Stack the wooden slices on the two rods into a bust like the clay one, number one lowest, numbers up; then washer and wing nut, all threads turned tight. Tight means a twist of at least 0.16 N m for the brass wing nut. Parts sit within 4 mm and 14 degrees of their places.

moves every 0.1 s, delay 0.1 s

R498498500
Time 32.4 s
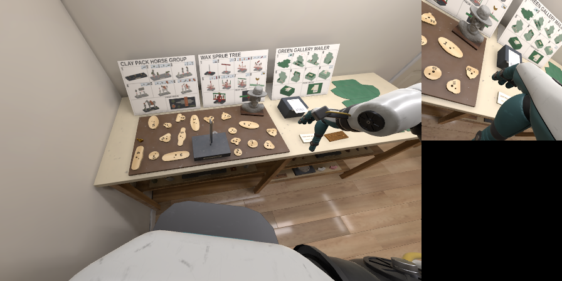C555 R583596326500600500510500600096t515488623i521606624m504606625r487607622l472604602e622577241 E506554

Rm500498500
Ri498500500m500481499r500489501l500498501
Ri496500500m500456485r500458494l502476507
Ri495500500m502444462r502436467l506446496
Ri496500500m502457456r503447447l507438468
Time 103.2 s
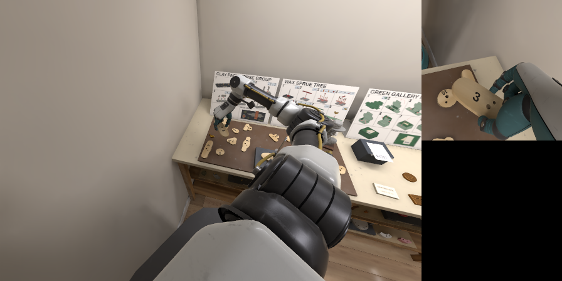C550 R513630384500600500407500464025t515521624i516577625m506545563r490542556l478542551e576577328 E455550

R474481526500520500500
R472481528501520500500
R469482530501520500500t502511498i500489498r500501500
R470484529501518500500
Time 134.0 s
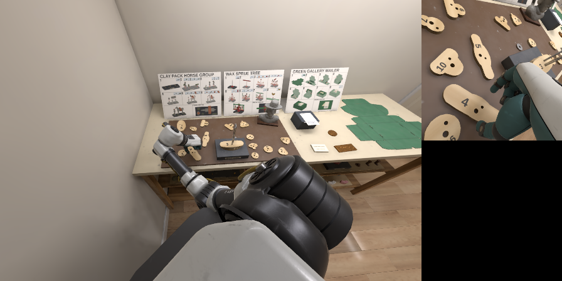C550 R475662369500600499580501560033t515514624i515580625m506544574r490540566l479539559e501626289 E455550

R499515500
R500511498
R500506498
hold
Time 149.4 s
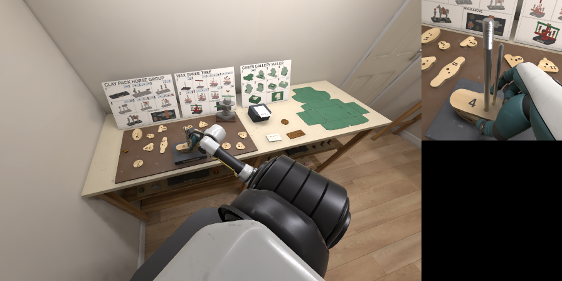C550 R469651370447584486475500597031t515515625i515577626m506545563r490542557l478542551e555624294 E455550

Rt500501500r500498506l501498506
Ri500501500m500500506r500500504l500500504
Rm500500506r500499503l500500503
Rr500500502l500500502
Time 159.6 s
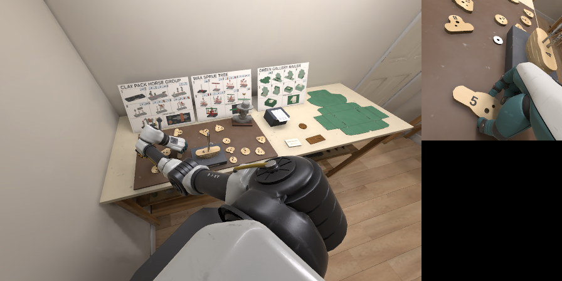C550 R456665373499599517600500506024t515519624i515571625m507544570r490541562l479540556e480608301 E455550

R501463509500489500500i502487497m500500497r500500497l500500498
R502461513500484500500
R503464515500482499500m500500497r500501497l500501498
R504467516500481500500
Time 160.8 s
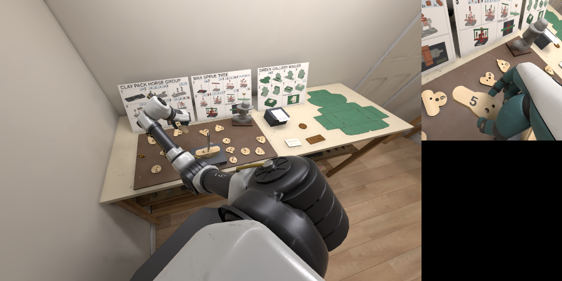C550 R460630389488599512572500569024t515519624i515570625m507545563r490542556l478541551e491614305 E455550

R510474504500482500500
R509478502500485500500
R507483501500489500500
R504491499500494500500
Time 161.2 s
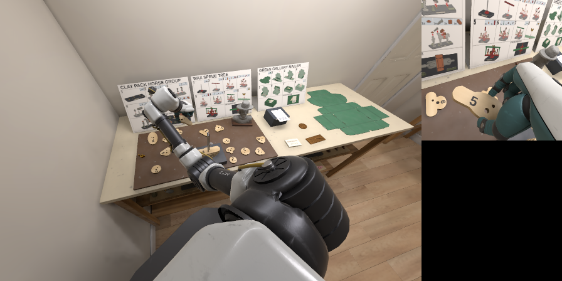C550 R464621391485598509555500584024t515519624i515570625m507545563r490542556l478541551e495614308 E455550

hold
R500498498
hold
hold
B499499501
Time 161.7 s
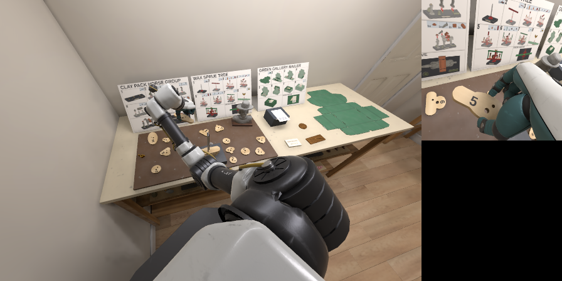C550 R465620391485599509552500586024t515519624i515570625m507545563r490542556l478541551e496615308 E455550

B495495503
B489490506
B482485510
B477481513
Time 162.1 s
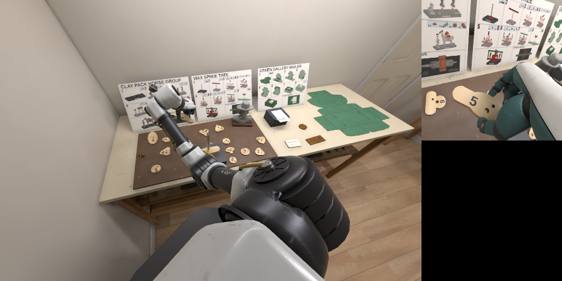C550 R466620391485599509552500585024t515519624i515570625m507545563r490542556l478541551e500615308 E455550

B472477515
B469473517
B466470519
B465469520
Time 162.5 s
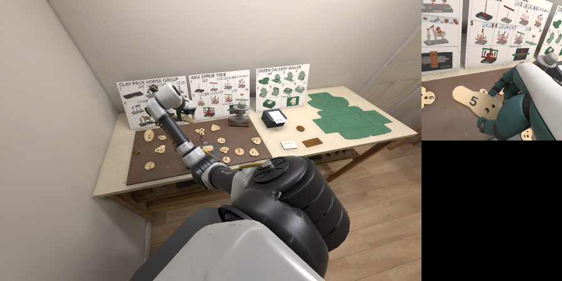C550 R465619391485599509552500585024t515519624i515570625m507545563r490542556l478541551e497615309 E455550

B464469520
B464469520
B466470520
B469472518
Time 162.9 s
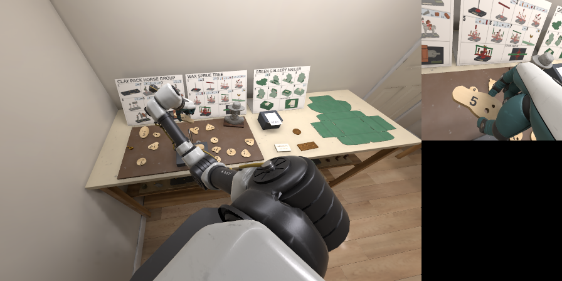C550 R465620391485599509552500585024t515519624i515570625m507545563r490542556l478541551e496615308 E455550

B471475516
B475479514
B480483511
B486488508
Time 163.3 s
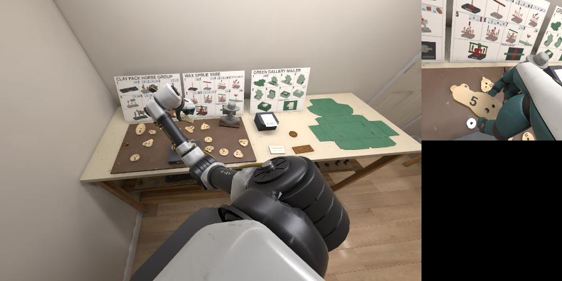C550 R464619391485598509552500585024t515519624i515570625m507545563r490542556l478541551e496614308 E455550

B493494504
hold
hold
hold
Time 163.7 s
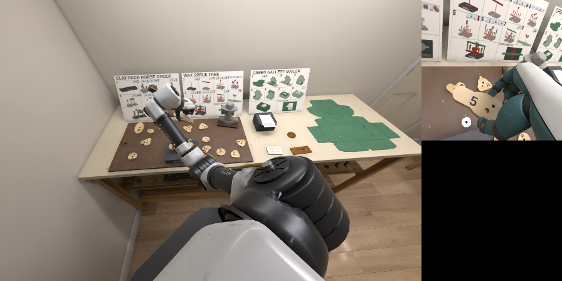C550 R464619391485598509552500585024t515519624i515570625m507545563r490542556l478541551e495614308 E455550

hold
hold
hold
hold
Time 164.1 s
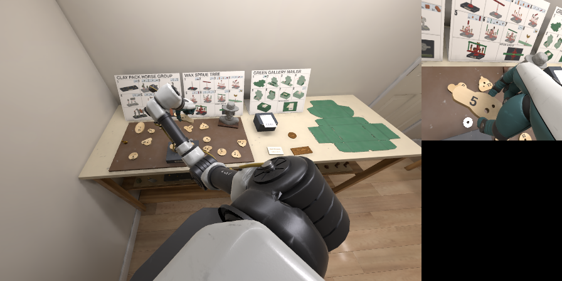C550 R465619391485598509552500585024t515519624i515570625m507545563r490542556l478541551e496615308 E455550

hold
hold
hold
hold
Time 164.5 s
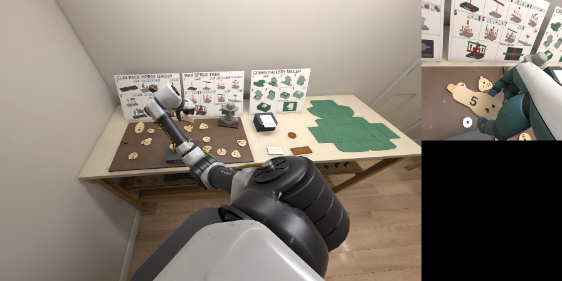C550 R465620391485599509552500585024t515519624i515570625m507545563r490542556l478541551e496614308 E455550

R503493498500496500500
R505487498500491500500
R507482496500487500500
R507480494500484500500
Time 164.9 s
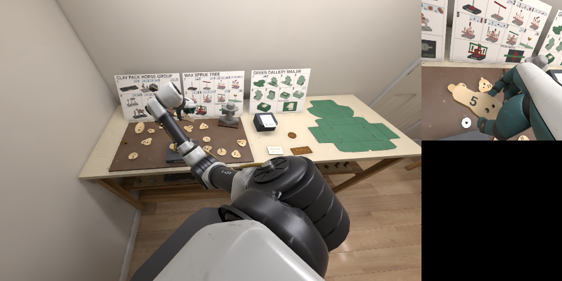C550 R466617391484598508545500589024t515519624i515570625m507545563r490542556l478541551e499615310 E455550

R505479490500482500500
R503480486500482500500
R498483480500482500500
R494487476500482500500
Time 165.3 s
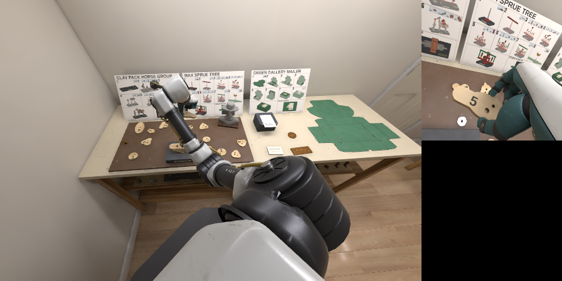C550 R467609387483599504523500597024t515519624i515570625m507545563r490542556l478541551e503616311 E455550

R491492473500482500500
R492497473500483500500
R496500479500486500500
R499502486499490500500
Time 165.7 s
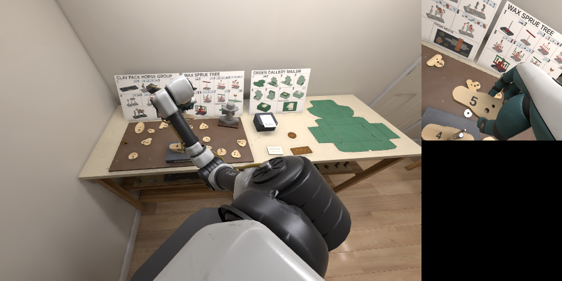C550 R465607378483599501501500600024t515519624i515570625m507545563r490542556l478541551e503618308 E455550

R501501493
R501500497500498500500
hold
R499498499
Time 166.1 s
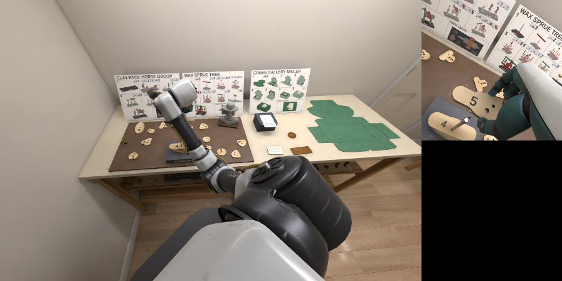C550 R465608375483599499492500600024t515519624i515570625m507545563r490542556l478541551e506620307 E455550

hold
R496498495
R492499489
R488502485
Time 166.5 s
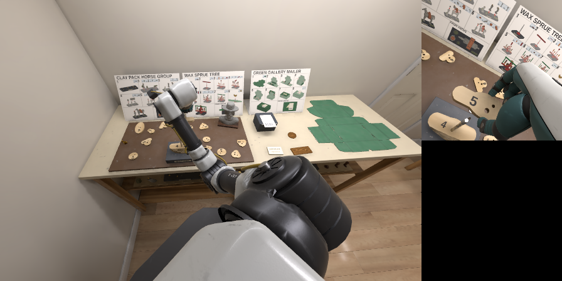C550 R464608375483599499492500600024t515519624i515570625m507545563r490542556l478541551e505620306 E455550

R488505484
R491506488
R496505494
R500504498
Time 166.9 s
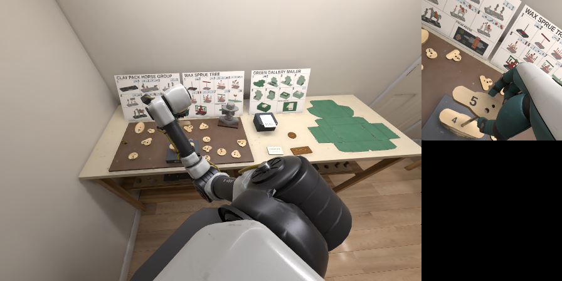C550 R460611370483599499492500600024t515519624i515570625m507545563r490542556l478541551e499621299 E455550

R501503499
R500502499
R499501498
R499501498
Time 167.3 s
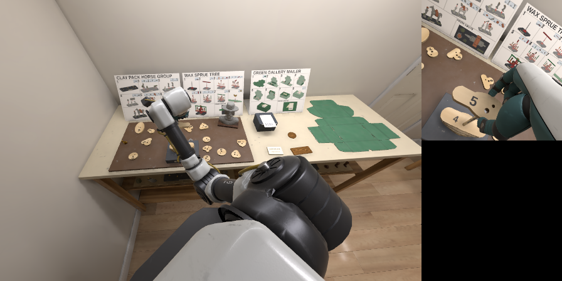C550 R460613370483599499492500600024t515519624i515570625m507545563r490542556l478541551e500622298 E455550

hold
hold
hold
R501504499500500506500t500510499i501489498r500501500
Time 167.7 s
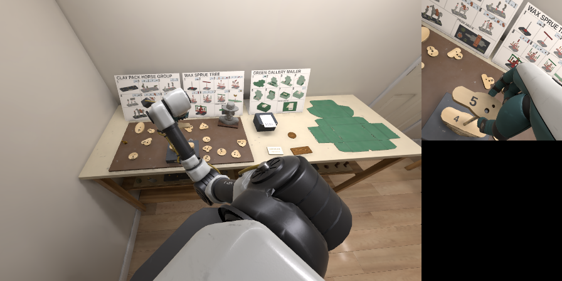C550 R460613370483599499492500600024t515519624i515570625m507545563r490542556l478541551e500622298 E455550

R502510499499500512500t500509499i501491498
R504509499499500515500t501508499i501492498
R504503499499500516500t501508499i501493498m500500501r500500501l501500501
R502500498499500516500t501507499m500499502r500500502l501500502
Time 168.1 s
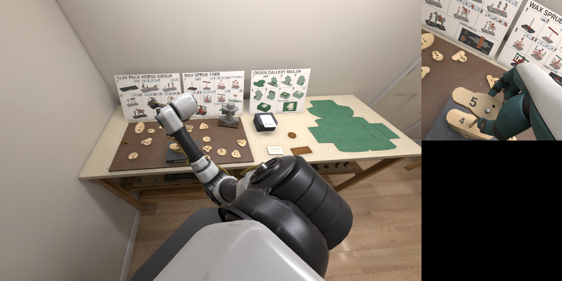C550 R460616370468595498492500600025t515518624i515570625m507545563r490543556l478541551e514626299 E455550

R502500498499500515500i500494499r500499502
R502500498499500515500m500499502r500499502l500499502
R501500499499500513500t500506499m500500502
R499499499500500502500
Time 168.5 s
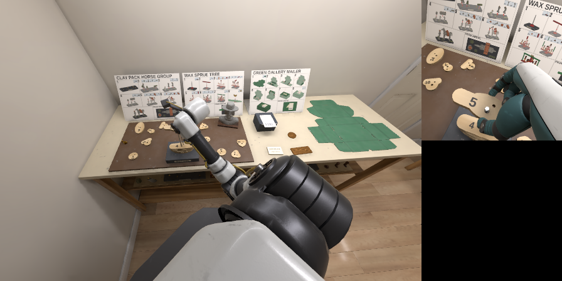C550 R460617370449586496492500600024t515518624i515571625m507544565r490542558l478541553e531627300 E455550

R497498499501500490500m500500502r500500501
R496499498501500489500i501494499l501500501
R498502498500500494500
R500504499500500499500
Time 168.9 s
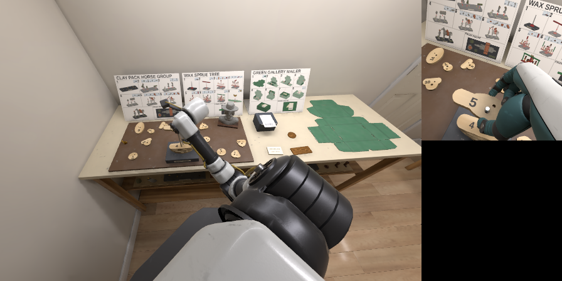C550 R460617369456590497492500600024t514518624i515571625m507544567r490542559l479540554e522627299 E455550

R502504499500500502500
R501505499500500503500t501506500r500500501
R500505498500500503500
R499503498500500502500
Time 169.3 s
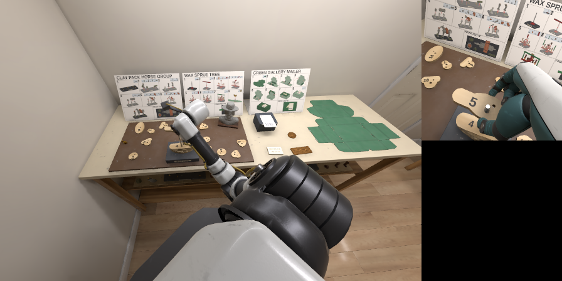C550 R460619370454589496492500600025t515518624i515571625m507544567r490542560l479540554e525627298 E455550

hold
hold
R500509499t500507499i501492499m500500501
R500520499t501512498i502488498m500500499r499500499l500500499
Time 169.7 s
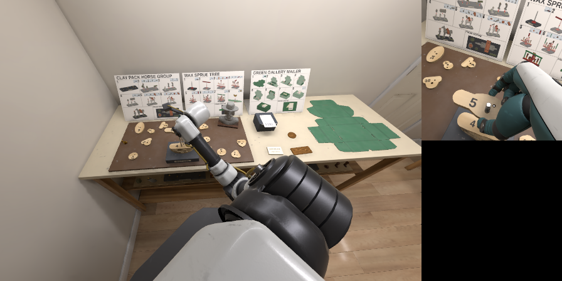C550 R460620369453588496492500600024t515518625i515571625m507544567r490542560l479540554e527628297 E455550

R500529499t501513497i502487497m500500497r499500497l500501498
R499532499t501514498
R499534499t501513498i501487497m500500497r500501497l500501498
R499534499m500501498
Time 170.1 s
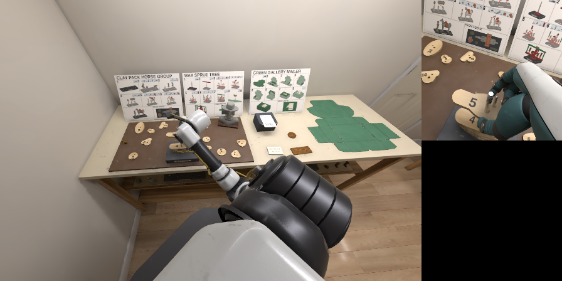C550 R460631370453588496492500600024t515518624i516570625m507544565r490542558l478541553e529630293 E455550

R500533499
R500530499
R500524498
R499516499t501510498i501491498l500500499
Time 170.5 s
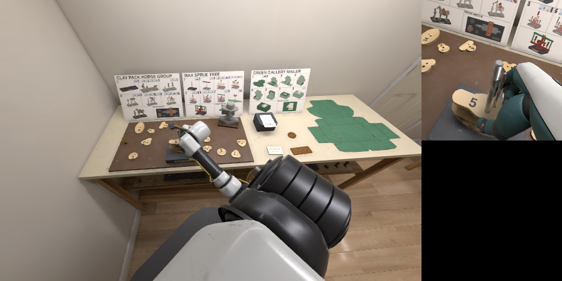C550 R460646370453588496492500600024t515518625i515570625m507545563r490543557l478542552e532632286 E455550

R499507499t500503500i500497500l500500499
Rt500499500i500501500l500500501
Rt500497500i500503500l500500501
R500499499t500495500i500505500
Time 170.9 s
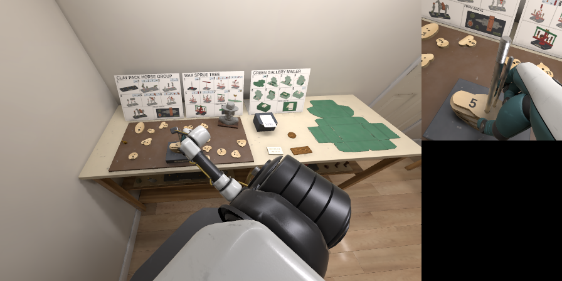C550 R460649370453588496492500600026t515517625i515572626m507545563r490543557l478542551e532632285 E455550

Ri500507500m500499505r500499502l501498502
Rt500499500i500505500m500498507r500498506l500499503
Rt500501500m500498508r500498506l501497504
Rt500502500m500500506r500499504l501499505
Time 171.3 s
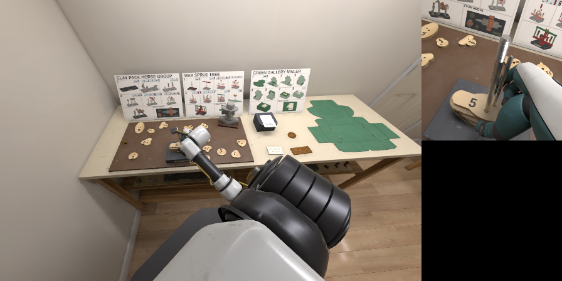C550 R460649369453588496492500600033t515513625i515578626m507544567r490541559l478540553e532632285 E455550

Rr500500502
Rm500501502r500500502l500501503
Rr500500502l500500502
Rm500500501r500500502
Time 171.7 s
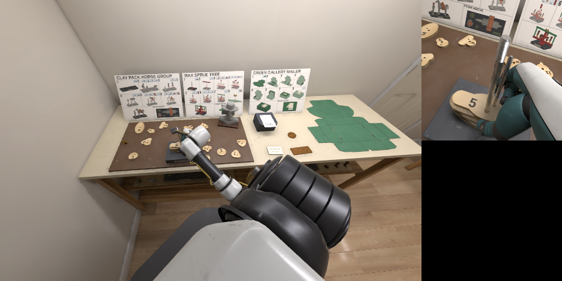C550 R460649369453588496492500600031t515515625i515578625m507544573r490540564l478539559e532632285 E455550

Rr500500502
R503495499t500497500i500504500
R510488500
R520482502500499498500i500503500
R529478504500498496500
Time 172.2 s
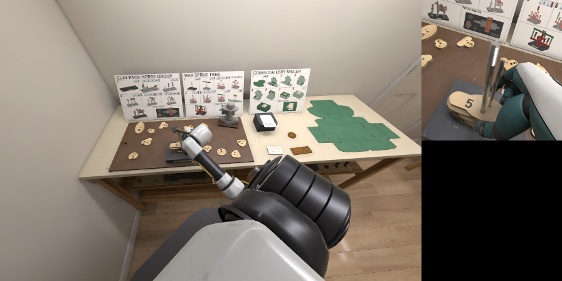C550 R463646370453588496492500600035t515513625i515582625m507544574r490540566l479539560e534631287 E455550

R533480507501497491500
R530487510501497486500
R530499511501499482500
R533511511502500481500
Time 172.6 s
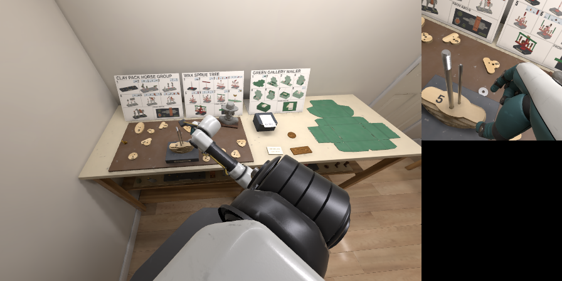C550 R477641374469595496489500599035t515512625i515582625m507544574r490540566l479539560e547625297 E455550

R537521507502500481500
R540525502502499481500
R535524499502498484500
R524523497502498488500
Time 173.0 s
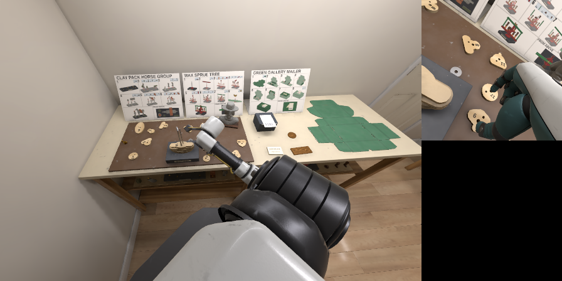C550 R492649376492600499488500599035t515512625i515582625m507544574r490540566l479539560e553624297 E455550

R512517497501498493500
hold
R500501499
hold
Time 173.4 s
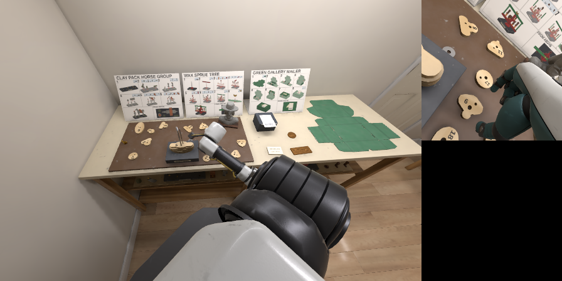C550 R497655375500600500486500599035t515512625i515582625m507544574r490540566l479539560e555624294 E455550

hold
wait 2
R498499500
hold
hold
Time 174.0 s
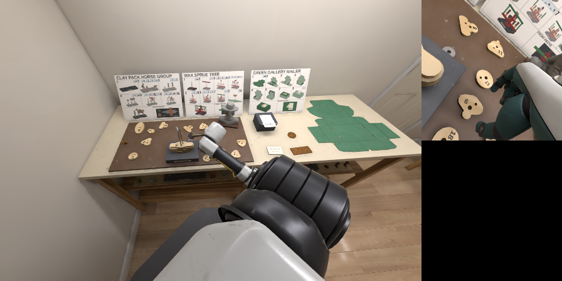C550 R497656375500600499486500599035t515512625i515582625m507544574r490540566l479539560e555624294 E455550

hold
R494508498501496500500
R489517497501493500500
R490522497500494500500
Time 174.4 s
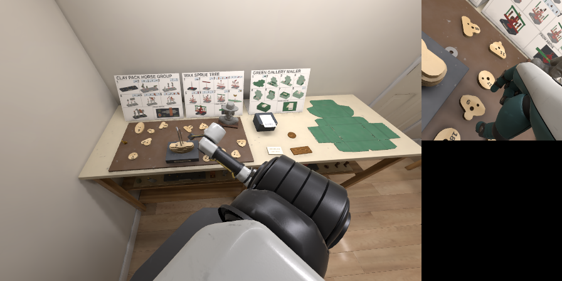C550 R495659375500600500481500598035t515512625i515582625m507544574r490540566l479539560e553626292 E455550

R494519499500497500500
R498516499
R499513499
R500507499
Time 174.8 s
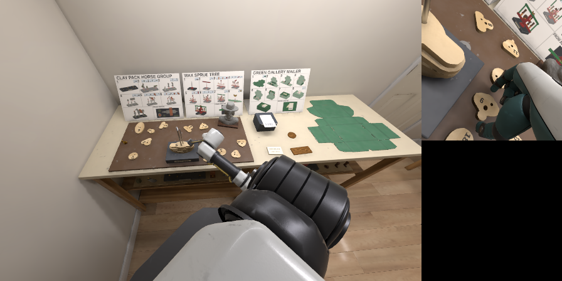C550 R494666375500600500479500598035t515512625i515582625m507544574r490540566l479539560e551628289 E455550

hold
hold
Rt500505500i500495500
hold
Rt500505500
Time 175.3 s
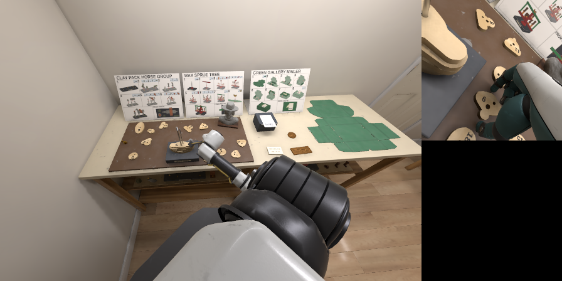C550 R494667375500600500479500598033t515514625i515581625m507544574r490540566l479539560e550628289 E455550

R499500499t500505500i500495500
Ri500495500
Rt500504500i500495500
Rt500501500i500497500
Rt501504499i501495499r500500499
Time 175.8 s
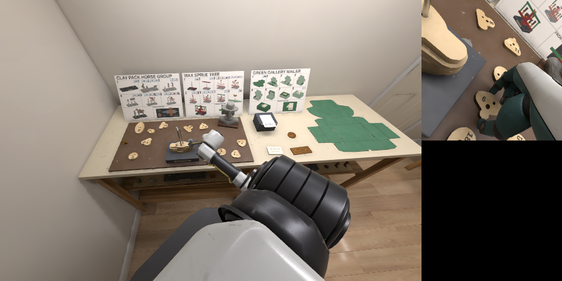C550 R494667375500600500479500598028t514517625i515576626m507544574r490540566l479539560e550628289 E455550

Rt501509498i501491498m500500497r500500497l500501498
Rt502513498i502488498l501500497
R499496499t501512498m500500497r500500497l501501497
R499488499i501488498m500500497r500500497l501501497
R498477504m500500497r500500497
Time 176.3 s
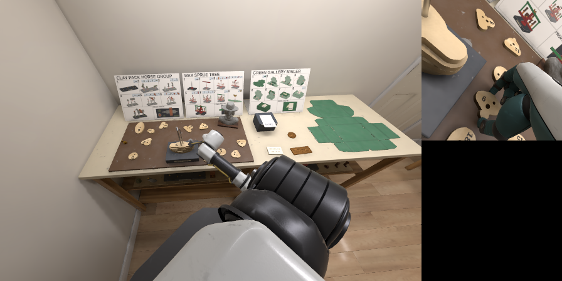C550 R494667375500600500479500598026t515518624i515575625m507544571r490540563l479539557e550628289 E455550

R496467510500501500500m500500497r500500497l500500498
R491460515500502500500m500500497r500500497l500500498
R484456516500503500500
R478453512500503500500m500500497r500501497l500501498
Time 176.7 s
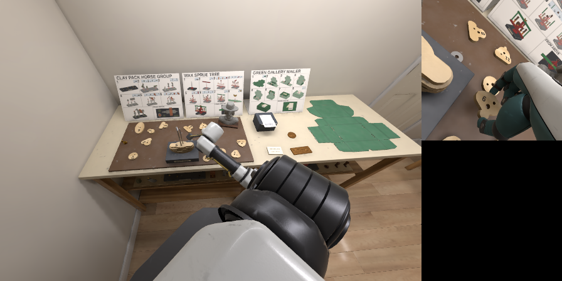C550 R492653379500600500480500598026t515518624i515575625m507544567r490540559l479540554e547625298 E455550

R475452504500503500500
R474451498m500500497l500501498
R474451494500502499500
R474452494500501499500m500501498r499501499
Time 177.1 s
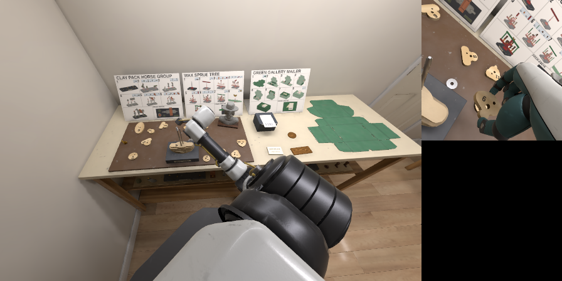C550 R483635381499600500484500599026t515518624i515575625m507544564r490541557l478541552e530625303 E455550

R472452495
R471455493500499500500
R469457489
R473465484500499500500
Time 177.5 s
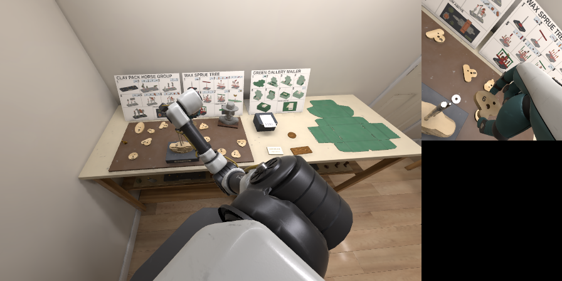C550 R472617378500600500484500599026t515518624i515575625m507545563r490542556l478541551e508620306 E455550

R479477481500500500500
R488488483
R495495490
hold
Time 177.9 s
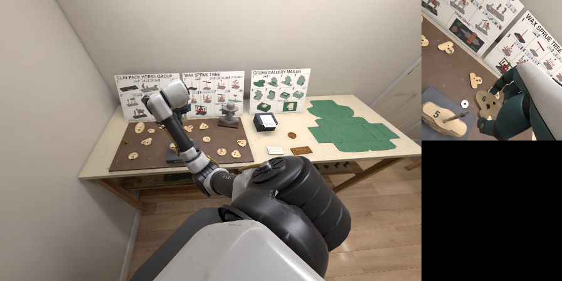C550 R465608373500600500484500599026t515518624i515575625m507545563r490542556l478541551e497618303 E455550

hold
hold
hold
hold
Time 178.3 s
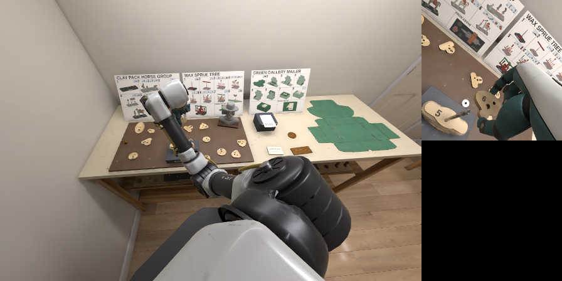C550 R464609372500600500484500599026t515518624i515575625m507545563r490542556l478541551e497618303 E455550

hold
R500498497t499511498r500501499
hold
hold
hold
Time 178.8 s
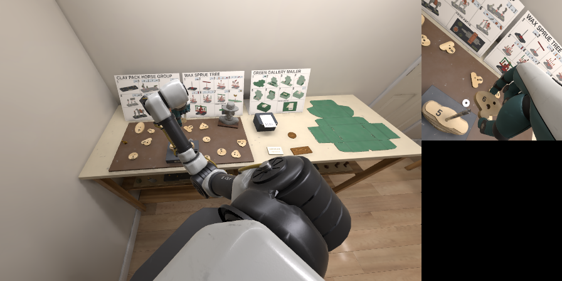C550 R464609372500600500484500599026t514518624i515575625m507545563r490543556l478542551e497618303 E455550

R495498493
R490499488500501500500
R487502486
R490506489500501500500
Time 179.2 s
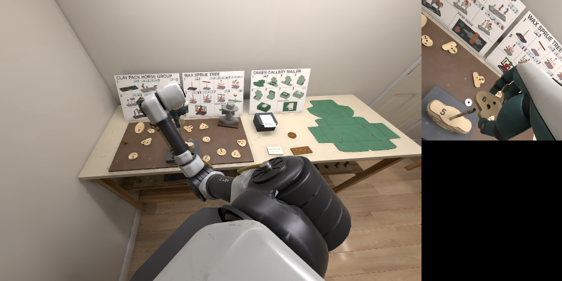C550 R461609369500600500485500599026t513518624i515575625m507545563r490543556l478542551e493618299 E455550

R494506493t502511498
R498504497
R500502499
R501502499
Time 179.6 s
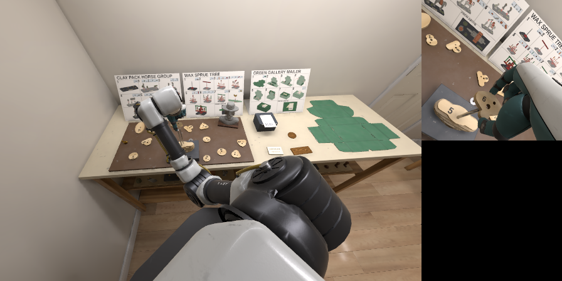C550 R460612368500600500485500599026t514518624i515575625m507545563r490543556l478542551e492619296 E455550

R500502498
R500502498
hold
hold
